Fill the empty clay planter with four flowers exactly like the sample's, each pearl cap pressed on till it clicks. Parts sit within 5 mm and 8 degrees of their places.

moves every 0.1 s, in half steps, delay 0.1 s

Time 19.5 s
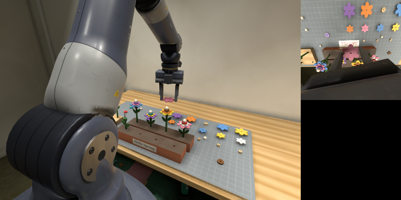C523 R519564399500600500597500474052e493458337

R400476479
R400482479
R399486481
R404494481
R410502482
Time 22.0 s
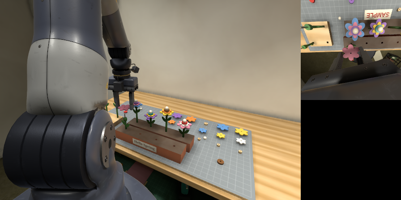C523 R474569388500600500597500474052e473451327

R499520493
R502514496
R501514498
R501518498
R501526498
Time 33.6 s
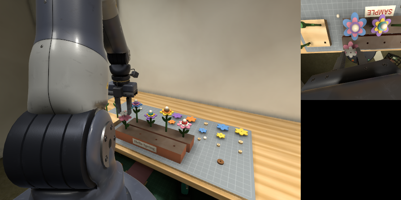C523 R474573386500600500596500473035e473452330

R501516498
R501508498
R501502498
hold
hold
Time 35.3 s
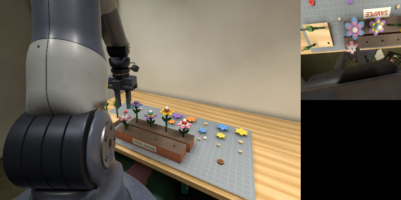C523 R474565389500600500595500468033e473451326

R487488590499536502500
R486508596500538500500
R484524591500538500500
R485536589500538500500
R488544584503538499500
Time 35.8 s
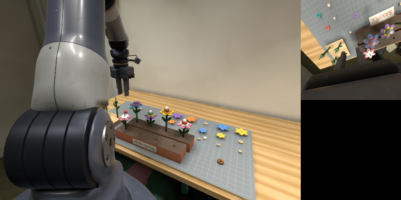C523 R469562413500600499579500438033e472459342

R488550579503536499500
R488556575502536501500
R488564570502538501500
R491568561502536501500
R493572553503532499500
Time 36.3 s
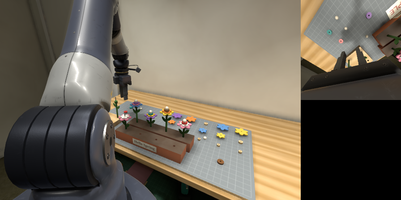C523 R465577435500600499552499414033e470476363

R495566536503524499500
R498558521502516501500
R499542511
R501528503
R500514500
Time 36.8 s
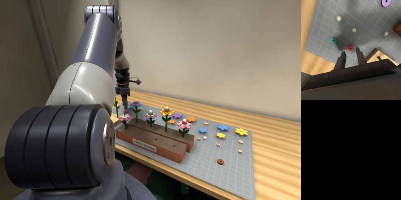C523 R464594445499600499534500406033e469491373

hold
hold
hold
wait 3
R500496496
hold
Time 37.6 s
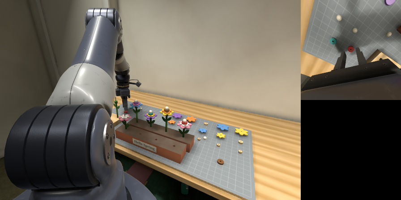C523 R464596445499600500534500406033e469493374

hold
hold
R501514498
R500528500
R500528500
R501518498
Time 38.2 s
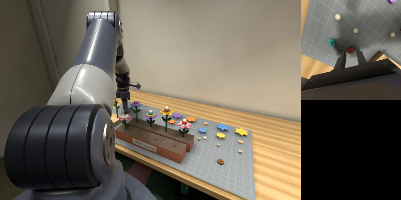C523 R464600445499600500534500406033e468494375

R501510498
hold
hold
R502498496502500501481
hold
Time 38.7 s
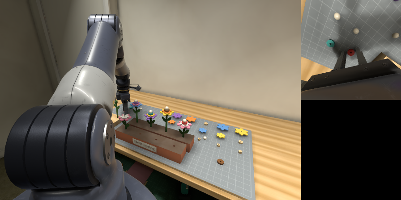C523 R464602445499600500534500406033e468496376

hold
hold
hold
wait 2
R499496497501500498504
hold
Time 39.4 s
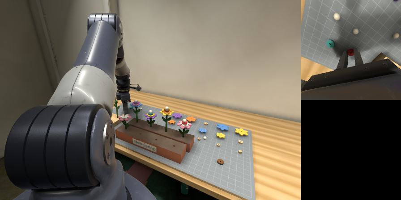C523 R464602445499600500534501406021e469496375

R499498497500500500500
hold
R501498498
hold
R501498498
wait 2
R502480496
R501458494500498500500
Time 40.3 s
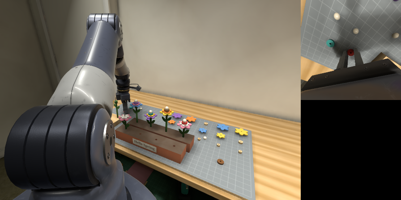C523 R464602445499600500534501406021e468496375

R503438481500490500500
R507426470500480500500
R511420454500474500500
R514420439500472500500
R515426429500470500500
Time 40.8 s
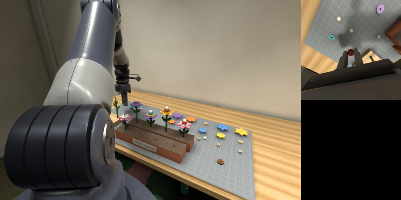C523 R465585439499600501546501411021e469482367

R517434421498468499500
R518442414498468499500
R519448408497470501500
R519456404497470501500
R521466405500470500500
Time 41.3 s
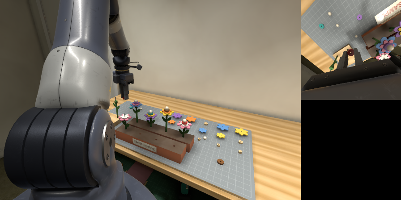C523 R470568417499600501570501428021e472462347

R521478409500472500500
R518488414498474499500
R516504427498482499500
R512516443500490500500
R507522465500494500500
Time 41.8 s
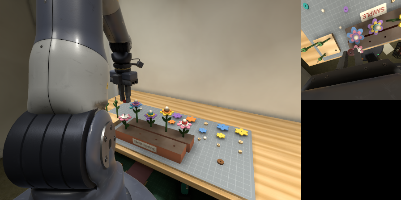C523 R475564394499600501585501447021e474452329

R504522484
R503514495
hold
hold
R501500498
hold
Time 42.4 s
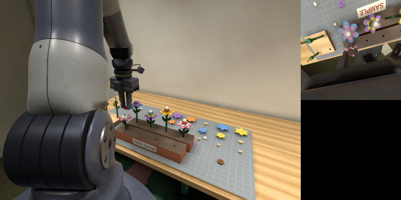C523 R476568389499600501586501450021e474451328

R498502495
R492506485
R491512482
R493514487
R497514494
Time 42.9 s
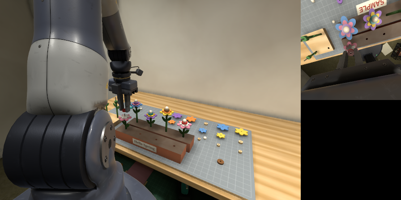C523 R474570387500600501586501450021e474451327

R500514496
R501516498
R501520498
R501518498
hold
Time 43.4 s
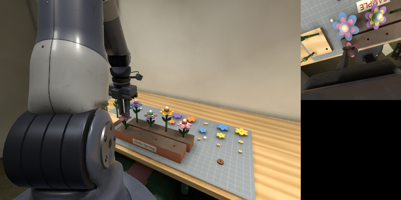C523 R474575386499600501586501450021e473453331

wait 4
R500500500
hold
hold
hold
R501500498498500499510
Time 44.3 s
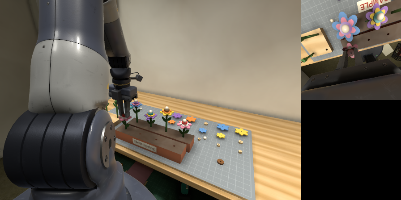C523 R474576387499600501586501450021e473453332

R501500498498500499509
hold
hold
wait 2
R501480498
R502458501502500501495
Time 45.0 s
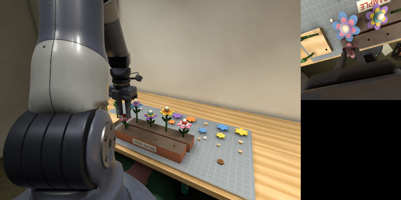C523 R474576387500600500586500450030e473453332

R503434511
R507426526
R512438554
R518462582
R520492599
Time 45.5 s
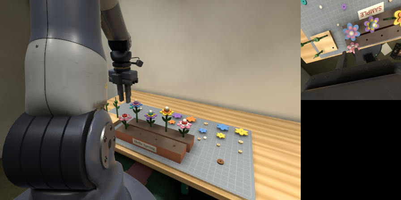C523 R475560393500600501586501450025e474451326

R520516599
R520534596
R519542593500500500500
R520548592
R517552588
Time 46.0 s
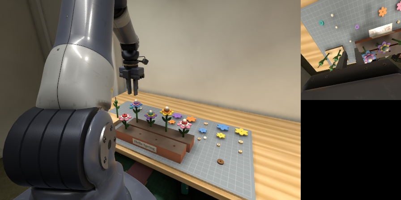C523 R480565420499600500586500450025e476463348

R516558585
R516562581
R517564575
R515564566
R511556553
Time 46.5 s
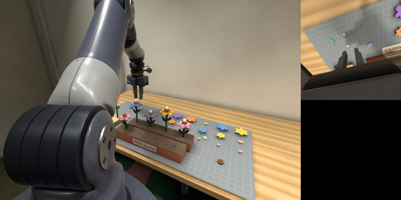C523 R484581444499600499586500450025e479485369

R507550538
R506538523
R503528511
R501514503
hold
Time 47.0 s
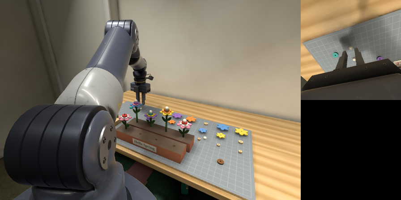C523 R486593454499600500586500450025e480500377

hold
hold
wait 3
R500496496
hold
hold
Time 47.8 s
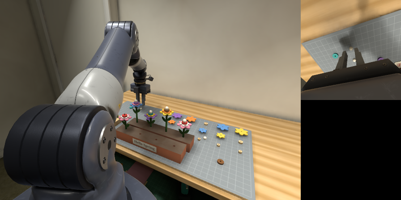C523 R486594454499600500586500450025e480500377

R501498498
R501502498
R501516498
R501530498
R501534498
R502526496
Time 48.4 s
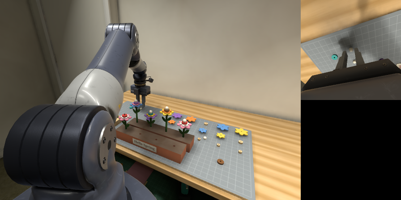C523 R486598454499600500586500450025e480503378

R502512496
hold
hold
R499498497500500500481
hold
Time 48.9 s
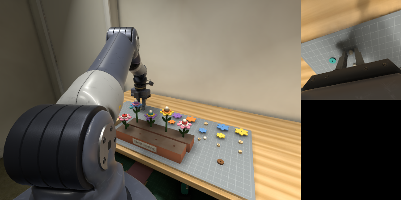C523 R486602454499600500586500450025e481505379

hold
R501498498
hold
hold
R500480496
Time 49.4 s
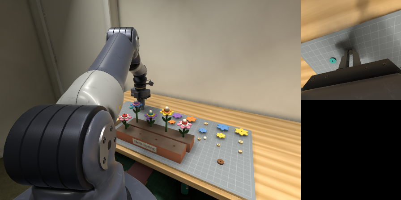C523 R486602454500600500586500450013e480505379

R498460490
R497440476
R495428461
R492422446
R489422435
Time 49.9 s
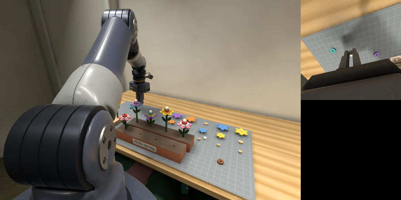C523 R485588448500600500586501450013e480493374

R487426425
R487432421
R487438417
R486442414
R486446411
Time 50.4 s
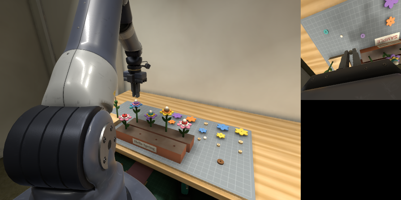C523 R482570427500600501586501450013e477470356

R486450407
R485460404
R483470403
R483486408
R486504414
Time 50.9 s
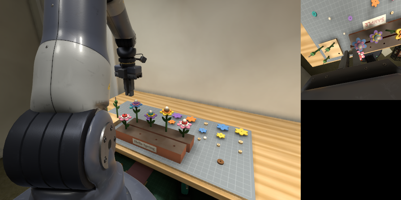C523 R478559401500600501586501450013e475454334

R492524437
R494538461
R497538480
R500528491
R500514496
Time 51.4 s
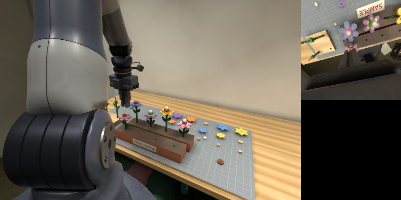C523 R476567389500600500586500450013e474451327

R501504498
hold
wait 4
R503500499
hold
R500500500
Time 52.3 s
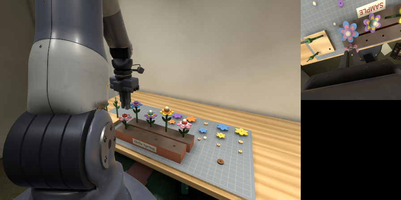C523 R476568389500600500586500450013e474452328

hold
hold
R497506489
R491512482
R492514485
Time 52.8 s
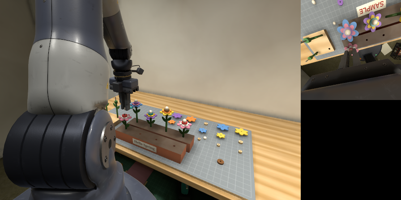C523 R475569388500600500586500450013e474452328

R496514491
R499514497
R501514498
R501510498
R501506498
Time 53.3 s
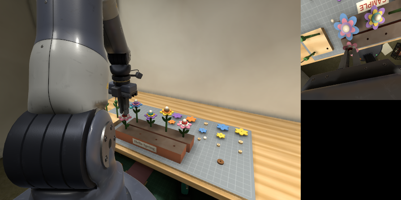C523 R474573387500600500586500450013e473452330

R501504498
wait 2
R501506498
R501512498
R502516496
R502518496
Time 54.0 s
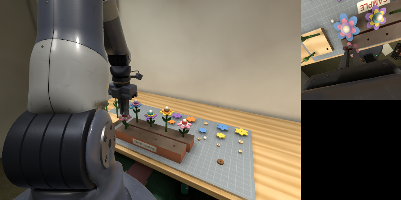C523 R474574387500600500586501450013e473453331

hold
hold
R500504496
R500498496
R501492498
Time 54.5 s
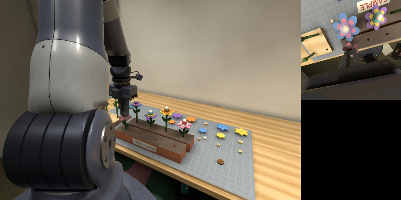C523 R474575387500600500586500450013e473453331

R501488498
hold
R501496498
hold
hold
R501504498
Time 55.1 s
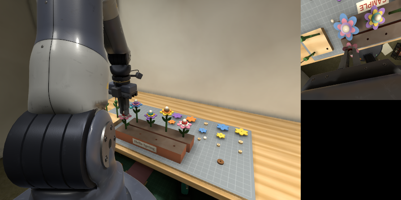C523 R474573387500600500586500450013e473452330

R501510498500500500510
R501508498500500500509
hold
hold
hold
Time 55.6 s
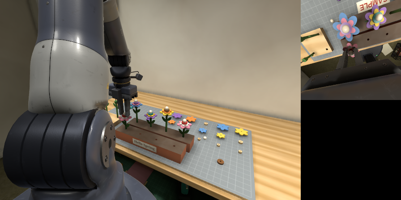C523 R474575387500600500586500450022e473453331

hold
R501482498
R495464502500500500508
R470464518
R443476536
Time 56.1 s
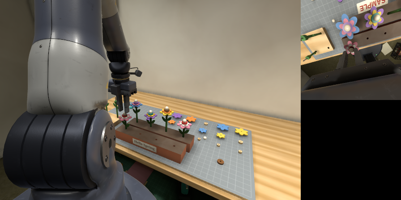C523 R473570387500600500586500450027e473452328

R426486547
R419492550
R413498554
R414502552
R420508549
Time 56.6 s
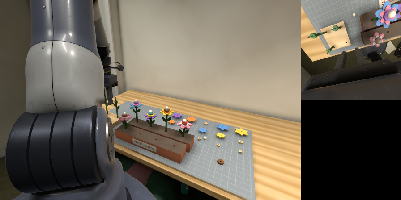C523 R451567401500600500586500450030e465455336

R427512545
R439514538
R453516529
R470518518
R484518510
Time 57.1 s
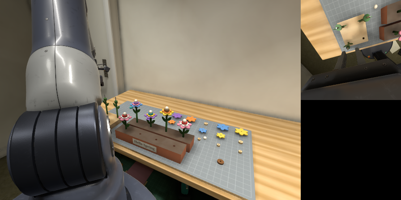C523 R434571412500600499586500450030e456463346

R494512503
hold
hold
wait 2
R501512498
R501528498
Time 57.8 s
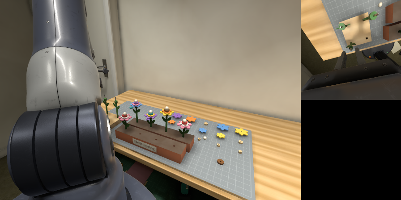C523 R432574413500600500586500450030e454465348

R501536498
R502536496
R501528498
R503518499
R501508498
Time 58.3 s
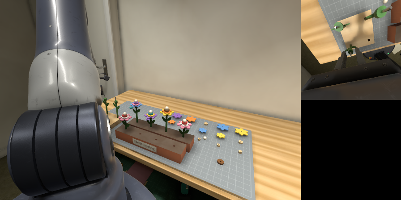C523 R432582413500600500586500450030e453469352

R501502498
hold
R501498498500500500479
hold
hold
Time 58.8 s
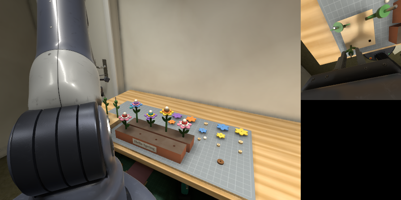C523 R432584413500600500586500450028e453470353

hold
hold
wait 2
R501498498502500501504
hold
hold
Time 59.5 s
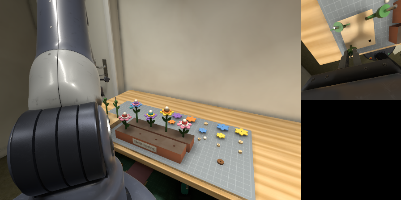C523 R432584413499600500586501450015e453469353

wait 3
R501480498
R504456497
R508432493
R518418487
R540418476
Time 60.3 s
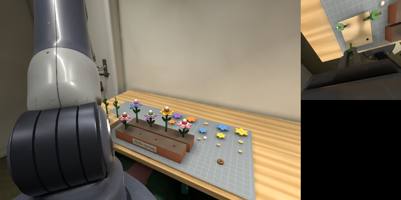C523 R433575412499600501586501450015e455465348

R560426464
R573436455
R582446451
R586456448
R587462446
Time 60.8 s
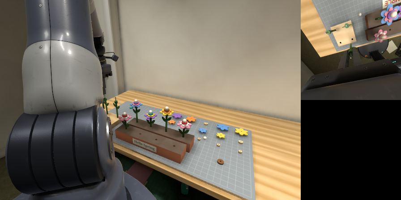C523 R449556403499600501586501450015e465453332

R590470445498500499500
R592474445
R592480445
R595486444
R596494442
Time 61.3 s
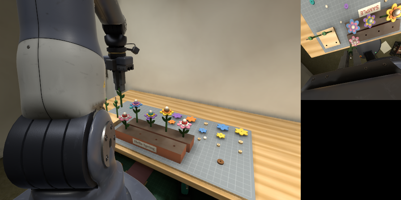C523 R474548388499600500586501450015e473447315

R595502444
R592514445
R591528446
R578548455
R558564467
